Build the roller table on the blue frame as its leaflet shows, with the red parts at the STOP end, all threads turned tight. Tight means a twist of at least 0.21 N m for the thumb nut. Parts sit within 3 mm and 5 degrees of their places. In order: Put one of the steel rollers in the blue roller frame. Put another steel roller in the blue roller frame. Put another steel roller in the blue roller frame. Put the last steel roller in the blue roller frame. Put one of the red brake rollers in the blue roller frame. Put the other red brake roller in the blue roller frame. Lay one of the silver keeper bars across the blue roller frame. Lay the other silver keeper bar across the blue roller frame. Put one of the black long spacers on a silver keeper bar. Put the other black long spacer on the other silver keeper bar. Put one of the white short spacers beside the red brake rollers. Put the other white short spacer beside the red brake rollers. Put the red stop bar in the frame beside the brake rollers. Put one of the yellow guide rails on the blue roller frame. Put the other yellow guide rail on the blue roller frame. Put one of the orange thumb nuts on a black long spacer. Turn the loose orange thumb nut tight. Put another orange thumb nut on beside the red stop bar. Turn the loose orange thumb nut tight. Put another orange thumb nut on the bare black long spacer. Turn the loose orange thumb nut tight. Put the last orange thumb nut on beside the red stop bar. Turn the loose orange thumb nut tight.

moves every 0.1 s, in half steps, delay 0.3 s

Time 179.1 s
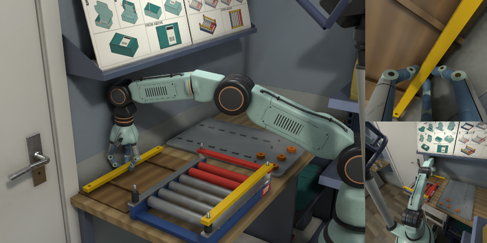C522 R453663562496600503420495559026t500477646i516511645m483511645e538592532

R506490496513500519500
R513494487517500525500
R527490476517500523500t500507497i499495499m501496499
R540484466513498517500
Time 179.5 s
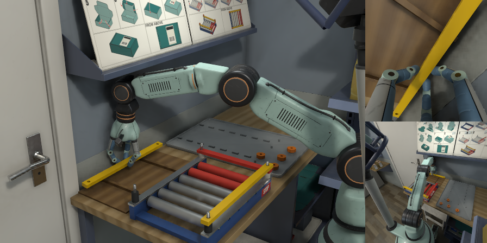C522 R453660563489599508420487559026t500477646i516511645m483511645e540586531

R557474453
R572462438498500498500
R580448431491500486500
R580442433487500479500
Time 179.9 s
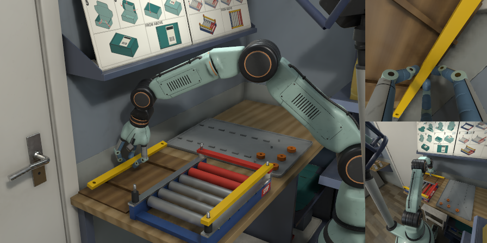C522 R461656555474595518423468556026t500477646i516510646m483511645e555563523

R575442440485500477500m500495499
R569448444483500475500
R559462450483500477500
R548478461485500481500
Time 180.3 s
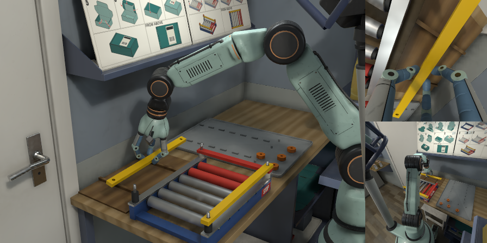C522 R479645541485598511421481558026t500477646i516510646m483511645e568552518

R533492474489500485500
R519498485493500490500
R510500491496500494500
hold
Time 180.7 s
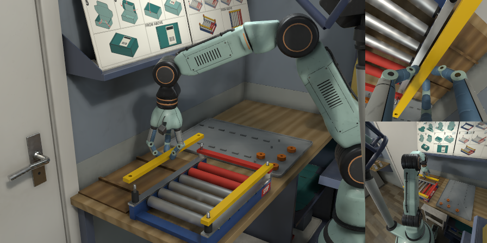C522 R490639533498600502419498559026t500476646i516510646m483510645e572549516

hold
hold
hold
hold
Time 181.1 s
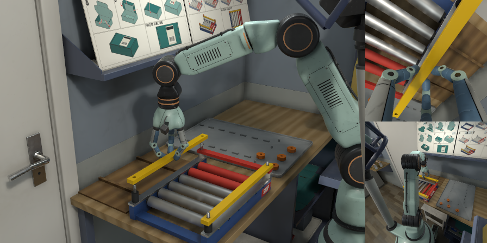C522 R491639531501600500419501559026t500476646i516510646m483510645e572549516

hold
hold
hold
R500498502498498502500
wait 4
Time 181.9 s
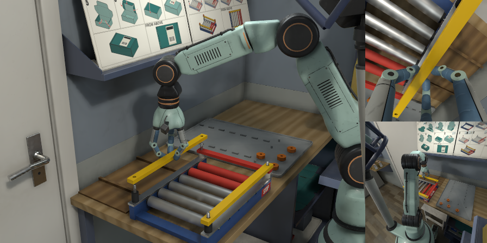C522 R491639532500600499419500558026t500476646i516510646m483510645e573549517

hold
hold
R500500500
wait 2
R500506500
R500512500
R500512500
R500510500
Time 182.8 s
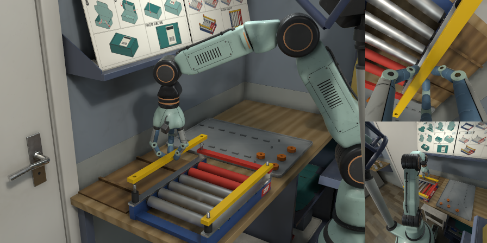C522 R491639532500600499419500558026t500476646i516510646m483510645e573549517

R500510500
R500508500
R500504500
hold
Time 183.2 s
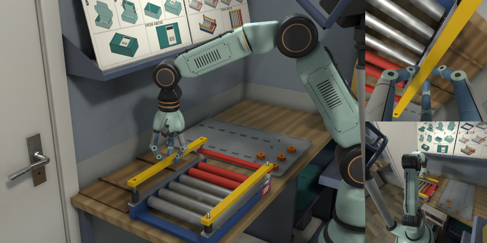C522 R491642532500600499419500558026t500476646i516510646m483510645e572550517

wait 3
R502506500
R502514500
R500518500
R500518500
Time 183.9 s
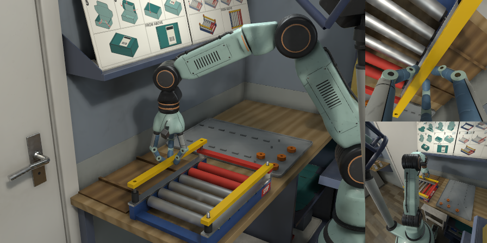C522 R491643532500600499419500558026t500476646i516510646m483510645e572550517

R500516500
R500512500
hold
hold
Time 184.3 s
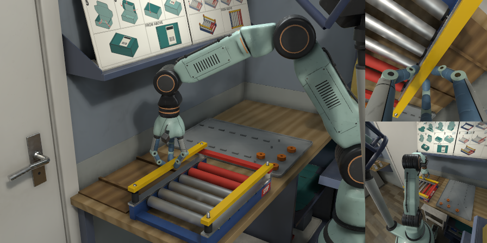C522 R491647532500600499419500558026t500476646i516510646m483510645e570550517

R500500500
hold
hold
Rt500504499i500498500m500498500
Rt500500499i499500500m501500500
Rt500498500i502501500m498501500
Rt500496500i504502500m496502500
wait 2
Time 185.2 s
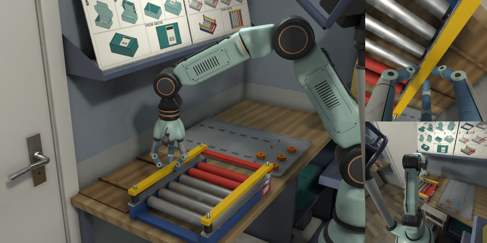C522 R491648532500600499419500558027t500475646i516511646m483511645e570551517

Ri504502501m497501501
Ri504501501m497501501
R500494500m497501501
R500480500
R508472504500496500500t500501500
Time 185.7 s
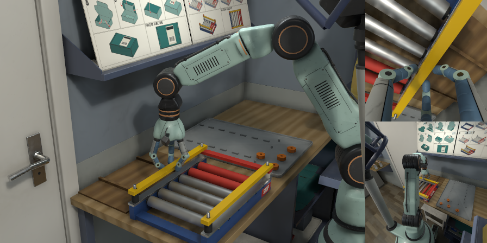C522 R491648532500600499419500558036t500472647i521513646m479513646e570551517

R523472509500490500500
R547472519500482500500
R576476530500476500500
R598482536500470498500
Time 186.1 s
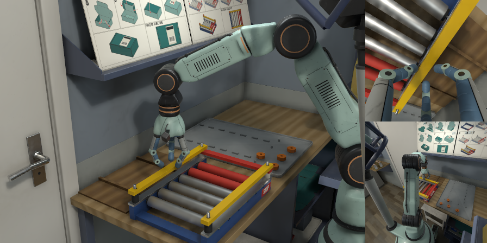C522 R492644532500600499417500556038t500472647i523513647m477513646e573549517

R613490541500466498500
R621498547502464498500
R621504547502464498500
R623512547500462498500
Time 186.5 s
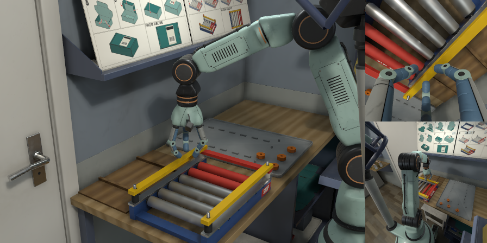C522 R507639538500600499409500542038t500473647i523513647m476513646e584543516

R623518547500462498500
R623526547502464498500
R619534545502464498500
R611542542502466498500
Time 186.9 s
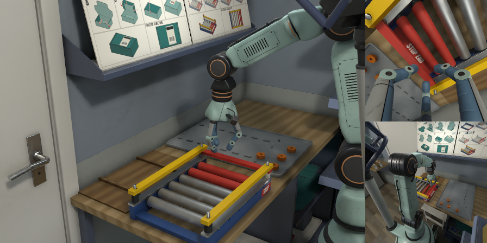C522 R533640548499600498401500516038t500473647i523513647m476513646e601538511

R604550536502468498500
R588550529502472498500
R570544524502478498500
R549532517502484498500
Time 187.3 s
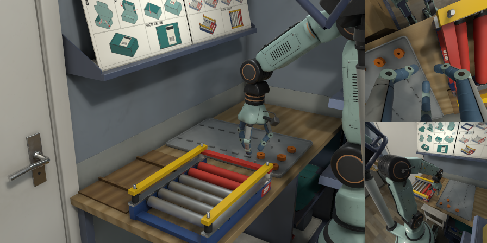C522 R561648559499600499401499486038t500473647i523513647m476513646e608537504

R531520510502490498500
R516512505
R506506502
hold
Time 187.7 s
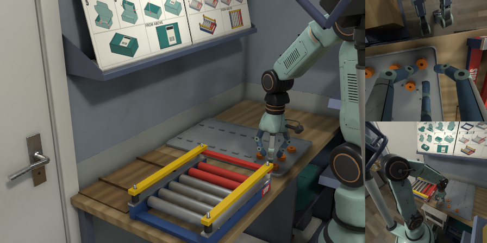C522 R575657563499600499404499472038t500473647i523513647m476513646e605537505

R500500502500498500500
hold
hold
hold
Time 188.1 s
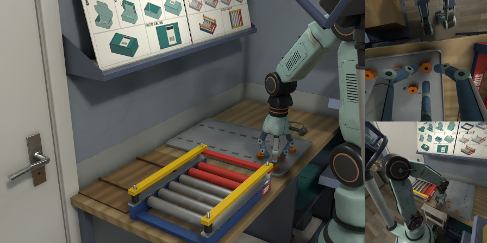C522 R576658563500600499404500471038t500473647i523513647m476513646e605537506

R500502500500492500500
R500504500500482500500
R500508500500472500500
R500512498500468500500
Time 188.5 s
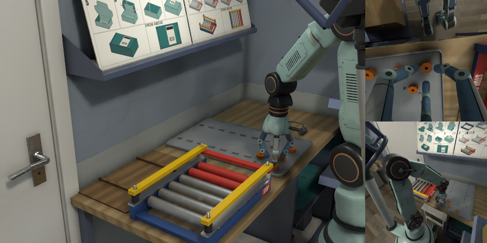C522 R576658564500600499405500469038t500473647i523513647m476513646e605537506

R500520498500474500500
R500526500500486500500
R500526500500494500500
R500520500
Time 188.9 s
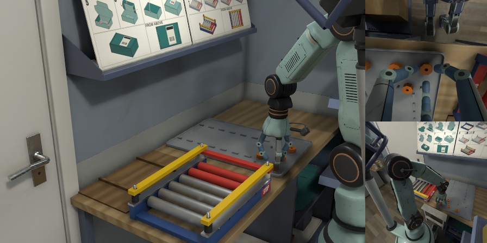C522 R576661563500600499414500449038t500473647i523513647m476513646e604537508

hold
R500502500
Rt500505500i496497500m504498500
hold
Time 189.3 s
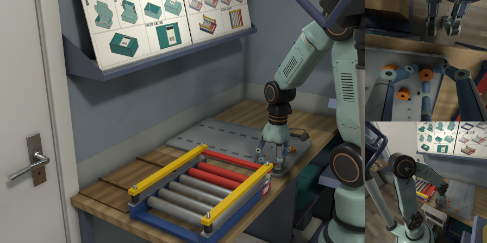C522 R576665563500600499415500447038t500473647i523513647m476513646e602538511

Rt500505500i495497500m504498500
Rt500505500i495498500m504498500
Rt500505500i496498500m504498500
Rt500501500i498499500m501499500
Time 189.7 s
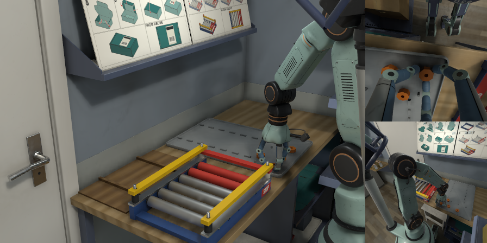C522 R576665563500600499415500447029t500478647i520511647m480512647e602538511

Rt500503498i494496497m505497497
Rt500506497i490494495m509495496
Rt500507497i491494495m509495496
Ri492495496
hold
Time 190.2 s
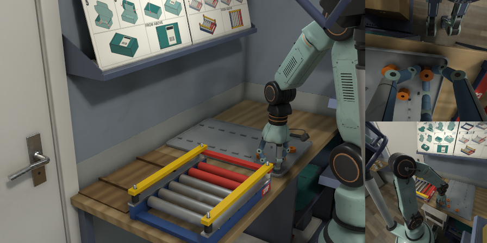C522 R576665563500600499415500447026t500479647i518510647m481511646e602538511

hold
R500486500i492496496
R496470498500496500500
R481450491500482498500
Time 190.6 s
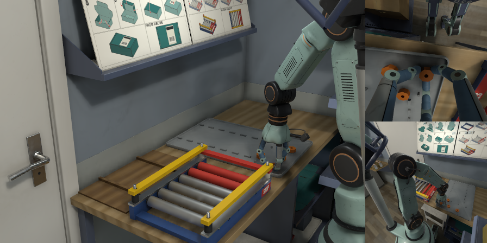C522 R576665563500600499415500447026t500479647i518510647m481511646e602538511

R463434480500468496500
R434430466498452498500
R409436453496442498500
R395448444494438498500
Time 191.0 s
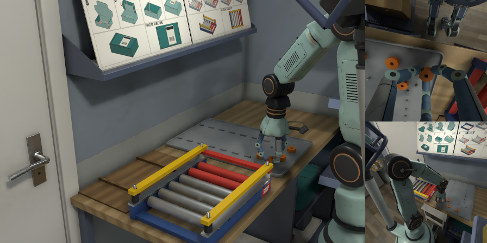C522 R572655561501600500423501436026t500479647i518510646m481511646e607537504

R388460438494436500500
R386470435496436502500
R388476430498434504500
R388482428498432504500
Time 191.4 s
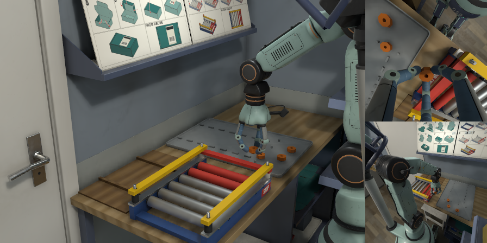C522 R551643550503600498459500409026t500479647i518510646m481511646e609536506

R387486426498432504500
R387490426498430504500
R386492427498428504500
R388496428498430502500
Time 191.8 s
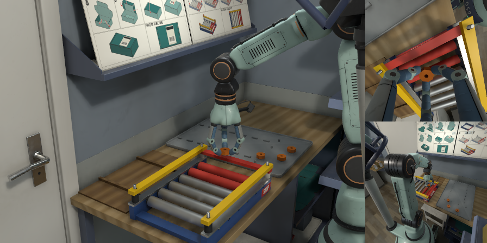C522 R527638535503600499508499400026t500479647i518510646m481511646e600538511

R386498429498430502500
R384502429498430502500
R386502431498432502500
R392504434498434502500
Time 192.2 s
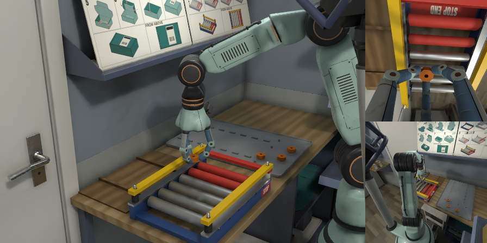C522 R506636521502600500552499415026t500479647i518510646m481511646e588542513

R402506440498438502500
R417508451498446500500
R436508462498456500500
R456506475498468502500
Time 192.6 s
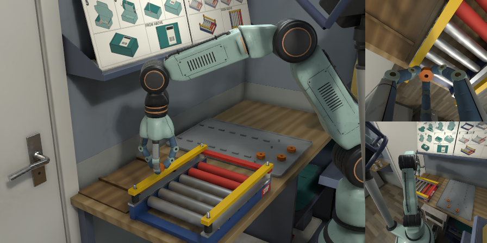C522 R479636504501600500590499455026t500479647i518510646m481511646e563554508

R475504483498478502500
R490504493
R496502498500498502500
hold
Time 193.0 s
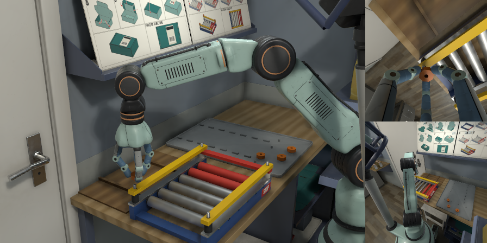C522 R470637498502600500598498479026t500479647i518510646m481511646e555561506

hold
hold
hold
hold
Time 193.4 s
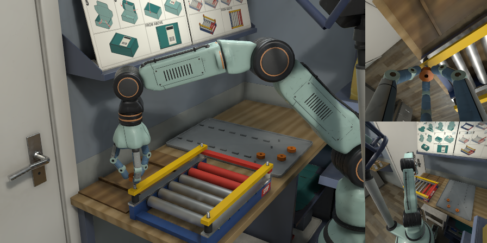C522 R469638498501600500598499481026t500479647i518510646m481511646e554562505

R500502500
R500506500i492497497
R500510500500500502500
R500512500
R500512502498502502500
R500512502498502502500
R500510500500500502500
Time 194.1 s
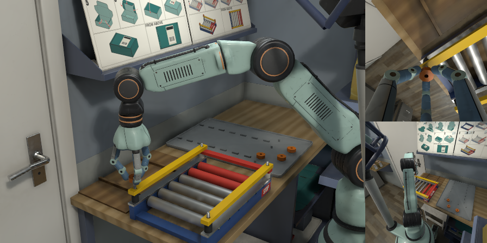C522 R469639498500600500598500481026t500479646i518510646m481511646e554561505

R500510500
R500510500
hold
R500500500
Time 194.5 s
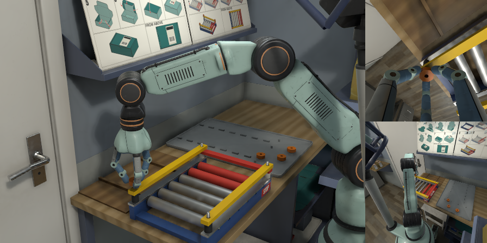C522 R469642498499600499598501480026t500479646i518510646m481511646e554561506

hold
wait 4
R500500500500548500500t500508496i491495496m510495495
R500500500498598498500t500509496i489494495m512494494
R500500498498616498500m512493494
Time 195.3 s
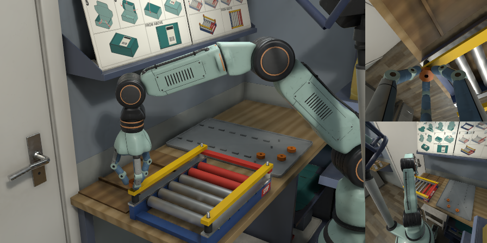C522 R469642498499600499598501480026t500479646i518510646m481511646e554561506

R500500498498618498500t500509496i488495495m511492494
R500500498498618500500i487495495
R500500498500618500500
R500500498500616498500
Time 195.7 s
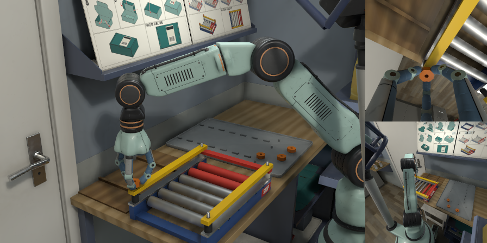C522 R469642498499600499564500423025t500480646i519509646m482512646e554562506

R500500498498616498500
R500500498498616500500
R500500498500618500500i487497495m510492495
R500500498500618500500
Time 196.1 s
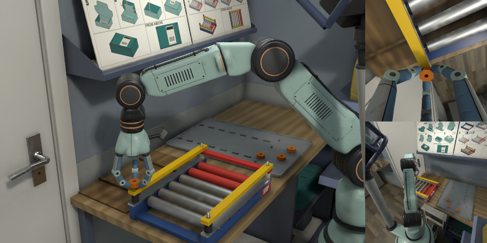C522 R469643498500600500492500400025t500480646i519509646m482511646e554562505

R498500498500616500500
R498500500500616500500
R498500500498618500500
R500500500498618500500
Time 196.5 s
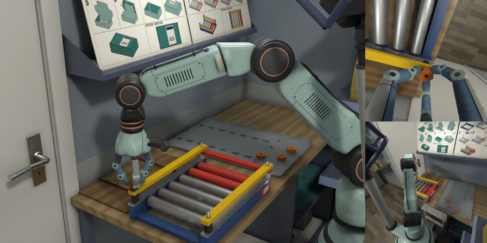C522 R469643497500600500412500452025t500480646i518509646m482511646e554562505

R500500500500618500500
R500500500500618500500
R500500500500616500500
R500500502500616500500
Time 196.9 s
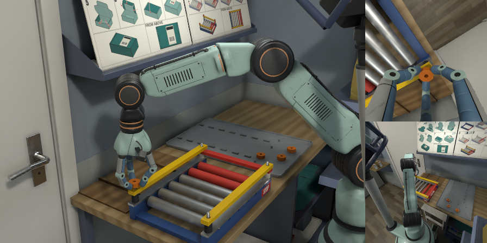C522 R469643497500600500407501537025t500480646i518510646m482511646e554562505

R500500500500618500500
R500500500500616500500
R500500502500616500500
R502500500500616500500
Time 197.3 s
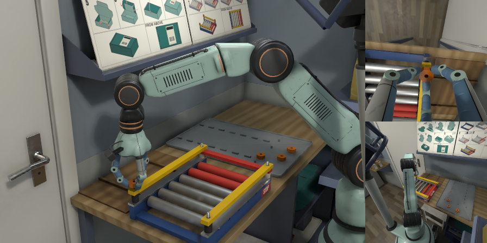C522 R469643497501600500470500595025t500480646i518510646m482511646e553562505

R502500500500616500500
R502500500500618500500
R502500500500610500500t500507497i490497496m508494496
R502500500500572500500t500502499i497499499m503498499
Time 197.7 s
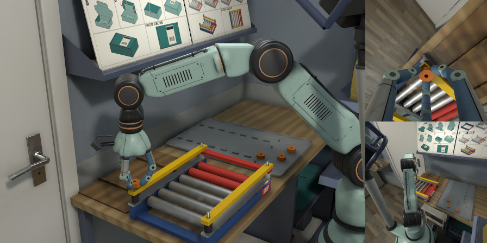C522 R469643497501600500555500584025t500480646i518510647m482511646e553562505

R502500500500530500500t500499500i501501500m499501500
Rt500497500i503502500m497502500
R502500498500490500500t500497500m497502500
R500500498500446500500
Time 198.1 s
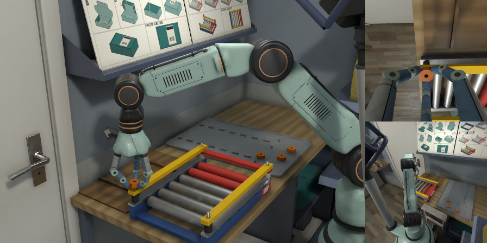C522 R469643498501600500594500534026t500479646i519509647m482511646e553562505

R500500500500404500500i501501500m499500500
R500500500500386500500i502502500
R500500500500384500500t500499500m499500500
R500500500500382500500i501501500
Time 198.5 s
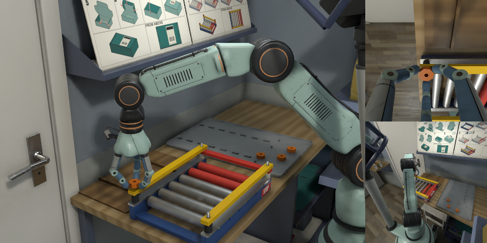C522 R469643497501600500582500557033t500476646i521511647m479513646e553562505

R500500500500382500500
R500500500500380500500
R500500500500382500500
R500500500500382500500
